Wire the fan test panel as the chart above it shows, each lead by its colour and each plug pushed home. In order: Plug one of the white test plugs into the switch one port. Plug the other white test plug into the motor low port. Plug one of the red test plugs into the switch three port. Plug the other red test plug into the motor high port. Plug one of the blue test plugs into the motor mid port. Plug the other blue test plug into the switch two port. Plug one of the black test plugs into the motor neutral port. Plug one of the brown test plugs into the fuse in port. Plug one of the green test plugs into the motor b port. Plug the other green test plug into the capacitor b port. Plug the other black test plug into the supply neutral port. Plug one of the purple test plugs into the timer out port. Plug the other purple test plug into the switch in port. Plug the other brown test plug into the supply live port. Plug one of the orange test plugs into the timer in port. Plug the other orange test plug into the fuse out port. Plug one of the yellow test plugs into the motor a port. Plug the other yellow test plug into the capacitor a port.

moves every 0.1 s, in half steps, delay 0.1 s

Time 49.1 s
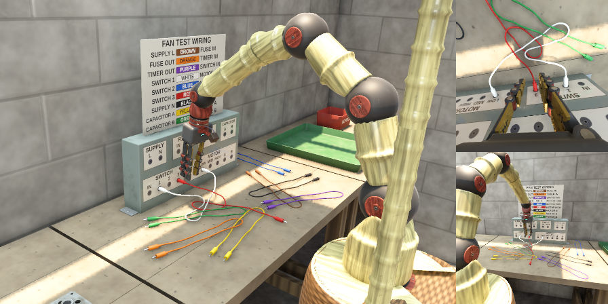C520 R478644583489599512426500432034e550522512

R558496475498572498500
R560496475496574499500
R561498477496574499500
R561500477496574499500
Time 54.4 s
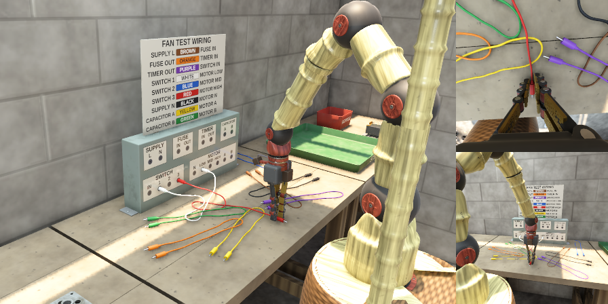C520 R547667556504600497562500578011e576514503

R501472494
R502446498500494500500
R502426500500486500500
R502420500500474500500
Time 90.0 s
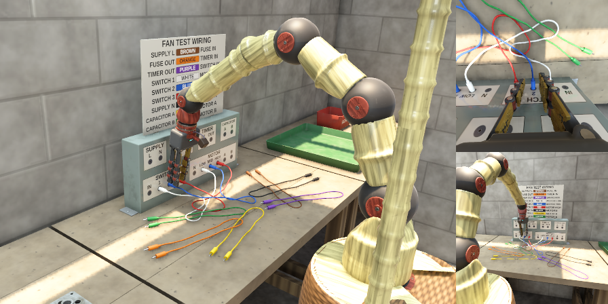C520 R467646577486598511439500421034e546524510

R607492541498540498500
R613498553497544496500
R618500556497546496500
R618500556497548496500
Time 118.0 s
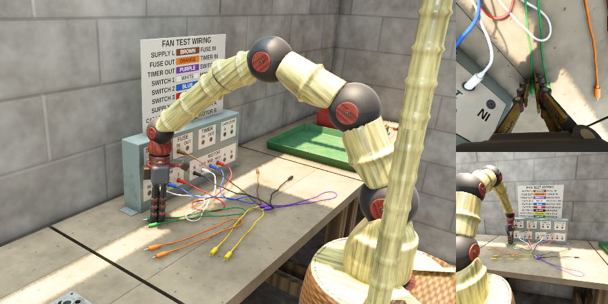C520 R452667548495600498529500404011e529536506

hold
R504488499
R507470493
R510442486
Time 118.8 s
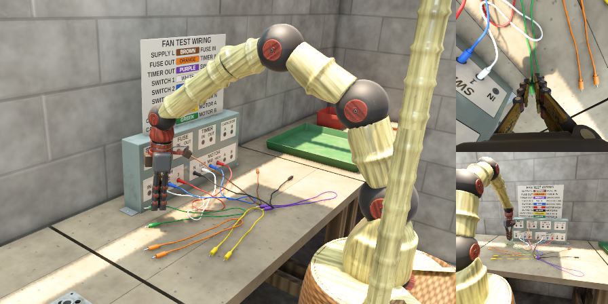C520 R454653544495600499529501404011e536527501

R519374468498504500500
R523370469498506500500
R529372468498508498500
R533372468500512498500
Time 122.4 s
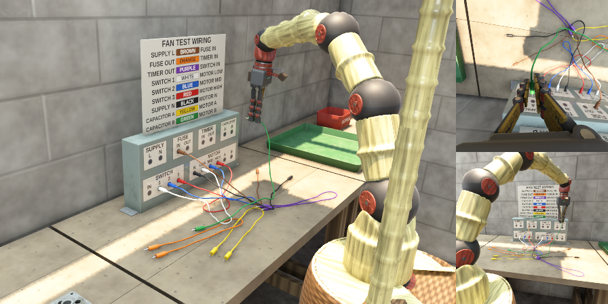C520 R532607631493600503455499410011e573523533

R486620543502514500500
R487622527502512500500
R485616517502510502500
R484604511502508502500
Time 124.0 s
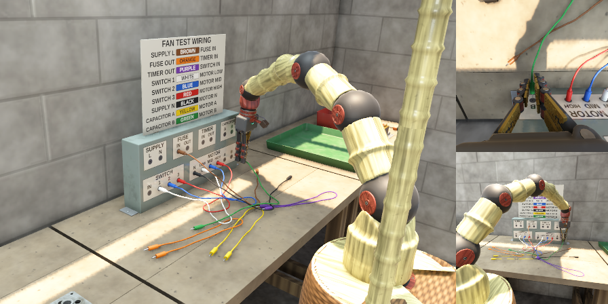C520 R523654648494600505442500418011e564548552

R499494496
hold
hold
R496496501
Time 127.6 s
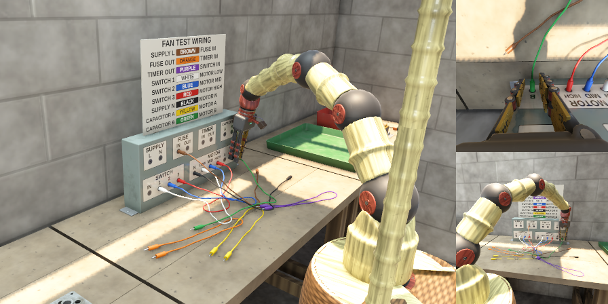C520 R518653651486598510442500418034e564548551

R501486496
R505466493
R510442490500498500500
R514426487500492500500
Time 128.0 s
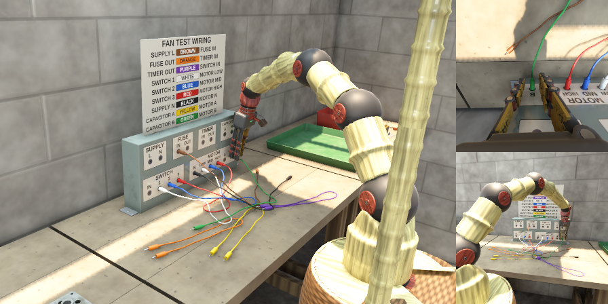C520 R518651651486598510442500418034e564547551

R514412475500486498500
R511404459500478498500
R500412433497472496500
R484438401497470496500
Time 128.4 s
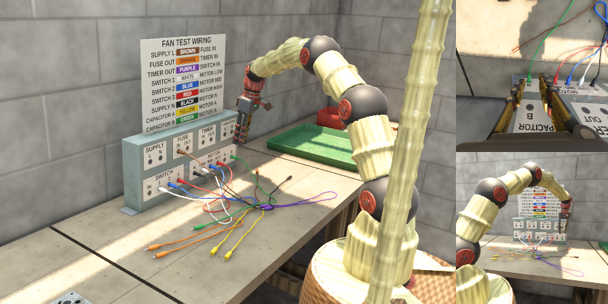C520 R521632645485599509452501412034e567537545

R470468379497470496500
R462486371497468496500
R461492373497468496500
R461496373497468496500
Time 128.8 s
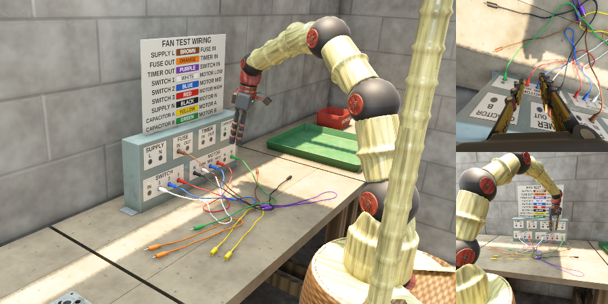C520 R516626625486599505470501405034e568524530

R461496373497468496500
R462496371497468496500
R460494371499468496500
R461494373499468496500
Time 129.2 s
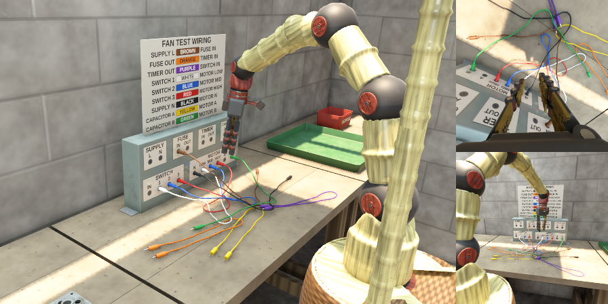C520 R507626596488599501494501400034e567516515

R461494373497468496500
R463494373497468496500
R463494373498468498500
R463494373500468498500
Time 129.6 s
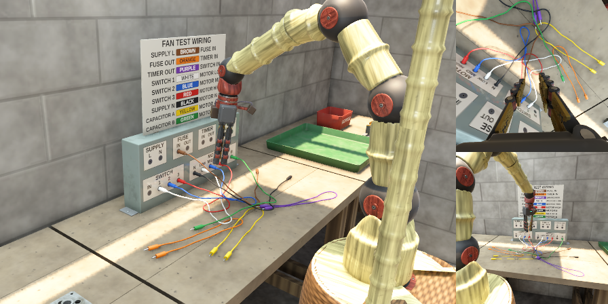C520 R499625570491600500517501401034e568510501

R463504375500470498500
R462518379499470496500
R469546398497470496500
R477574429498470498500
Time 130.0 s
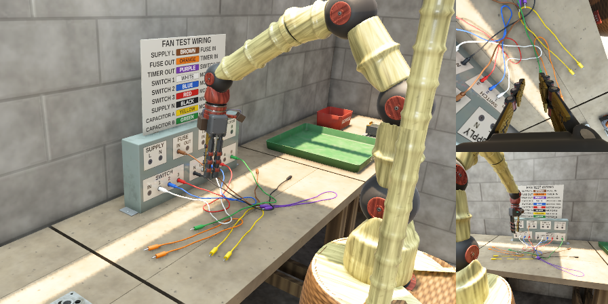C520 R491627545494600499538501407034e568507490

R489590459498474498500
R497584484500480500500
R501568496500486500500
R504552499
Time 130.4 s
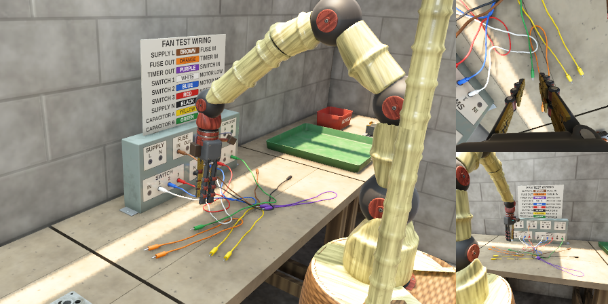C520 R488645538496600498553500415034e561511491

R502532500500496500500
R504514499
hold
hold
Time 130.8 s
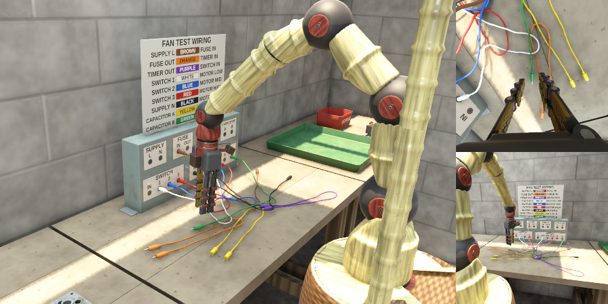C520 R489651538496600497555500417034e558514493

hold
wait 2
R503496504
hold
hold
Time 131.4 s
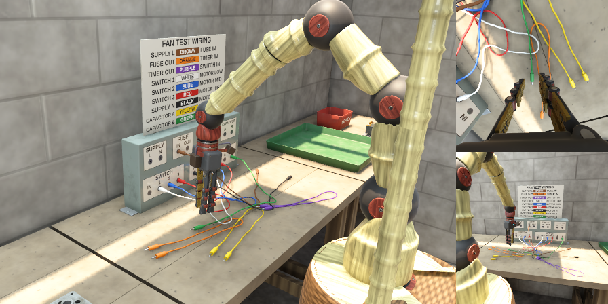C520 R489651538496600497555500416034e558514493

R504498499
hold
R504500499500500502483
R502512500500502500500
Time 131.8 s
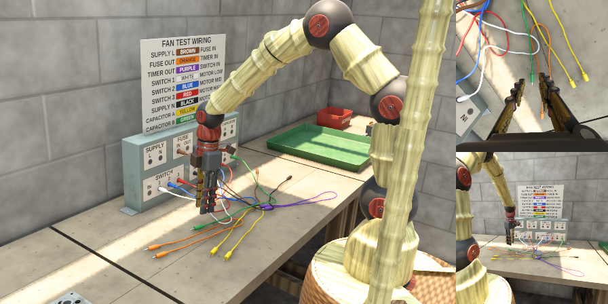C520 R489651538496600497555500416034e558514493

R504528499502504498500
R502542500503504495500
R502548500503504495500
R504546499503504495500
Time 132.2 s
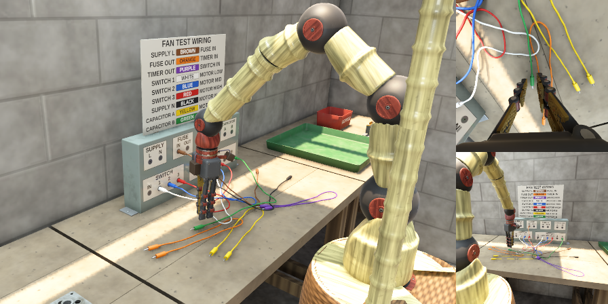C520 R489658538498600499553500415019e555516495

R504540499
R504528499
R504520499
hold
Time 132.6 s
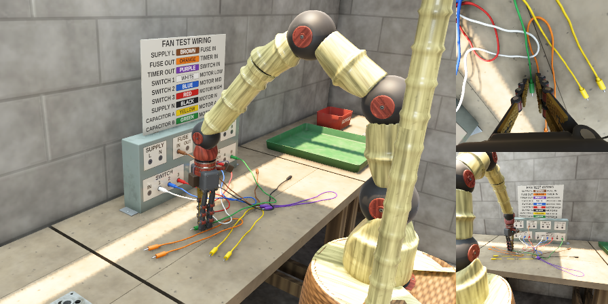C520 R489666538500600500552500414017e550520497

hold
R502502502
hold
R502502500500500500483
hold
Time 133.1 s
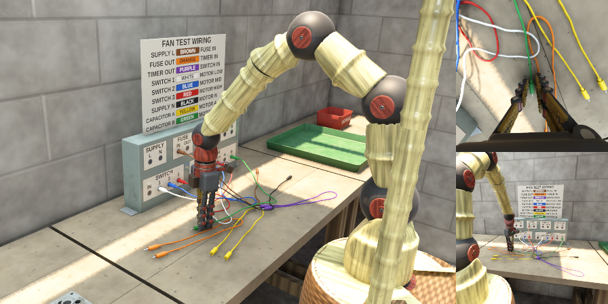C520 R489666538500600500552500414017e550521498

hold
hold
R502500502
R502500502
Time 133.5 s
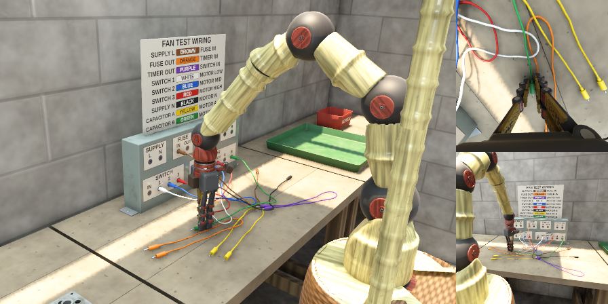C520 R489666538500600500552500414012e550521498

hold
hold
hold
hold
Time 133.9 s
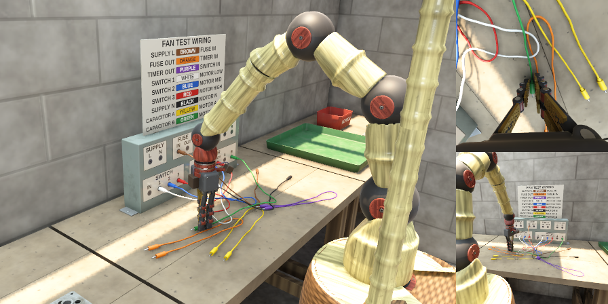C520 R489666538500600500552500414011e550521498

R505480503
R507458507
R510432508
R514416510
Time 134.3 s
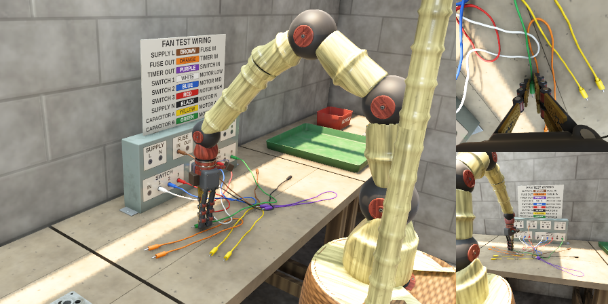C520 R490663538500600500552500414011e552519497

R519400513500504500500
R522388518500508500500
R531384527500516500500
R541386535500522498500
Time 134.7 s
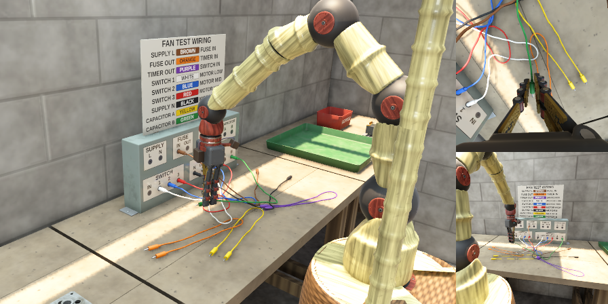C520 R493644541499600500550501413011e562511491

R558398548498524498500
R570412560498524498500
R584434570500526500500
R591450575500526500500
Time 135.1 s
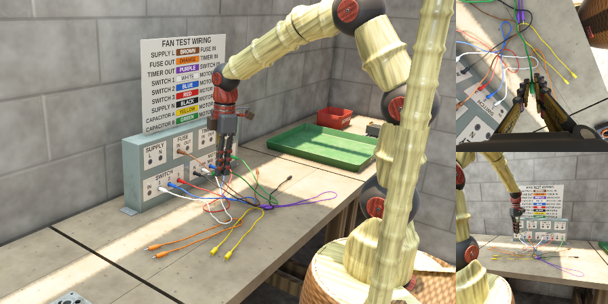C520 R503624550499600500535500406011e573505488

R596464578500526500500
R596470580500524498500
R598474582502524498500
R598476582502526498500
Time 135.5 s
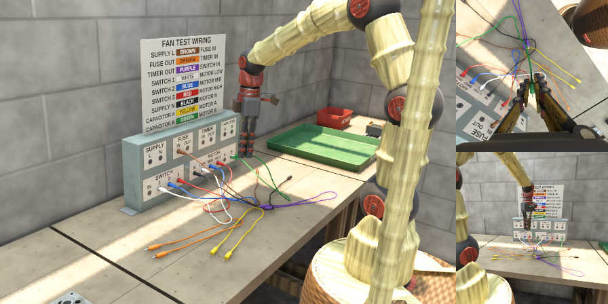C520 R521616565498600499518500402011e580504489

R598476580502526498500
R598476580502526498500
R598476580502526500500
R598476580502526500500
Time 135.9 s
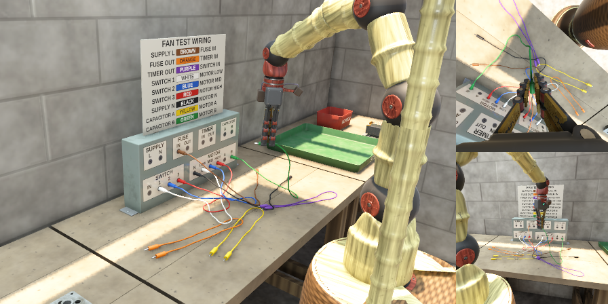C520 R541611582498600500501500400011e584504493

R598476580500524500500
R592480579502524498500
R561498578502526498500
R523514579502526500500
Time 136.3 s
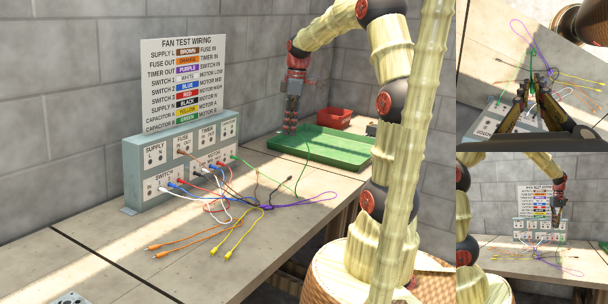C520 R560607598497600500483499401011e588505501

R470528581502524500500
R434534581502524500500
R413536581502526500500
R411534581502526502500
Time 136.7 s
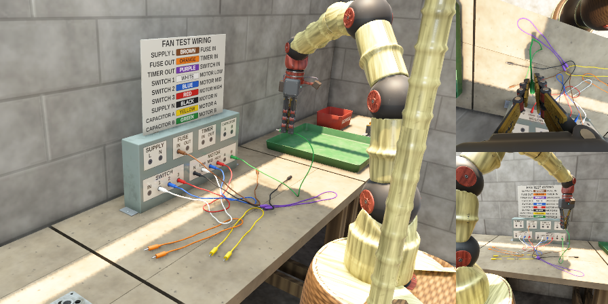C520 R558612615498600500466499406011e584512517

R411532581502524502500
R413534579502524502500
R416534572503522504500
R422534563503518504500
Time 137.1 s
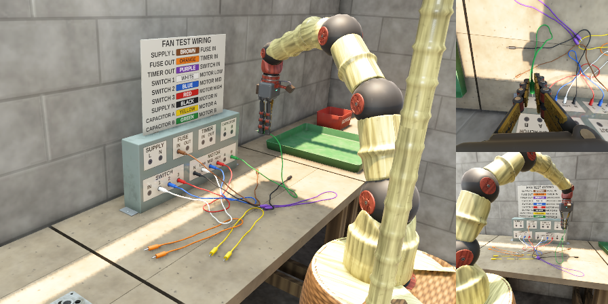C520 R540619632498600501450500413011e574525534

R434526551504514501500
R444518539
R456510528502504502500
R469506520
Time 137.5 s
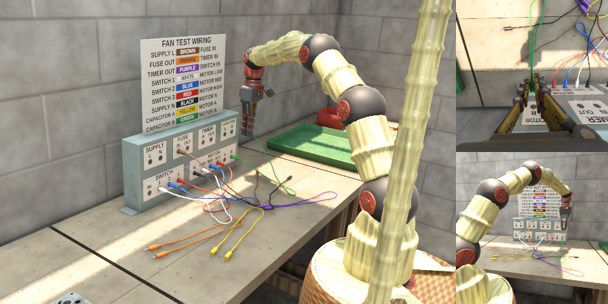C520 R526625644498600502442500419011e566537545

R485502509
R494498501
hold
hold
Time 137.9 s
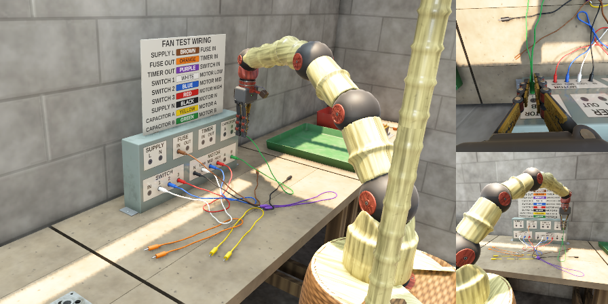C520 R522626647497600502441500419011e564541548

hold
hold
R499496496
R499496494
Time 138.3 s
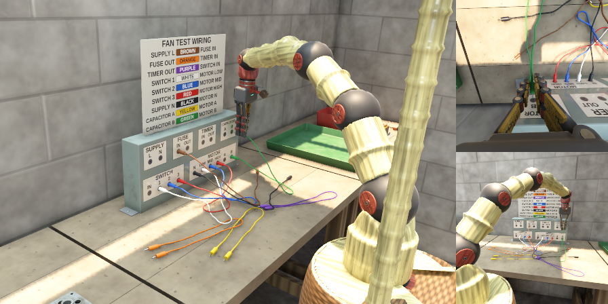C520 R522626647497600502441500419011e564542548

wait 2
R501496496
hold
R498496498
R494494501
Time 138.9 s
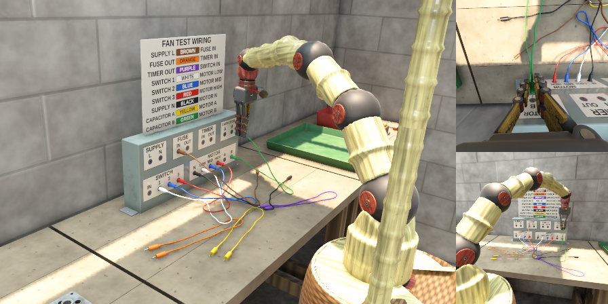C520 R521626646497600502441500419011e564541548

R492496503
R492496503
R494496501
R494494501
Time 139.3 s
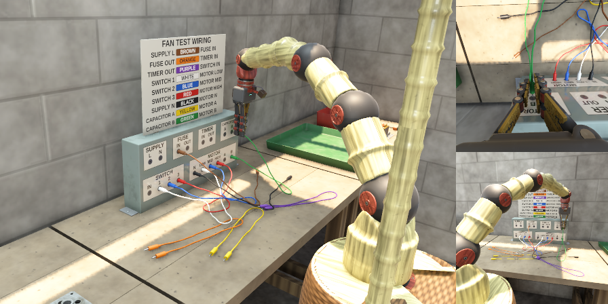C520 R520626647497600502441500419011e563543549

R496496501
hold
R498496498
hold
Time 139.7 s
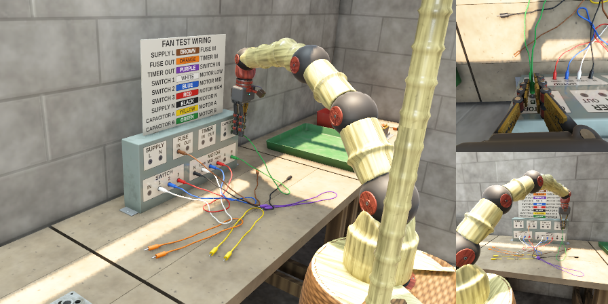C520 R519626648497600502441500419011e562544550

hold
R498496498503500504500
R498494498505500505500
R498492498505500507500
R494490501505500507500
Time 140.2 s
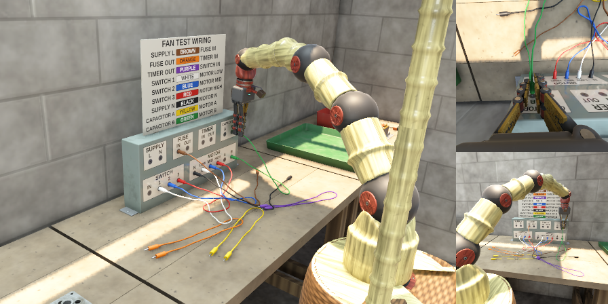C520 R519626648496600503441500419011e562543549

R491488504
R489486506
R485486509
R485488509
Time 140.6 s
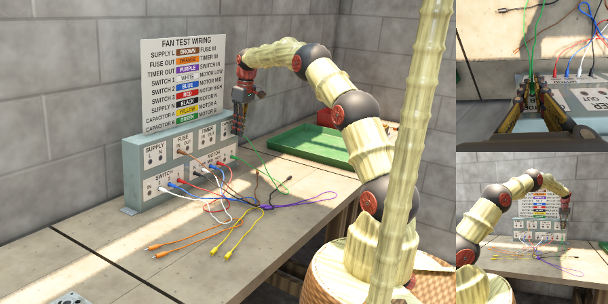C520 R518626649494600504441500419011e563543549

R483488509
R487488506
hold
hold
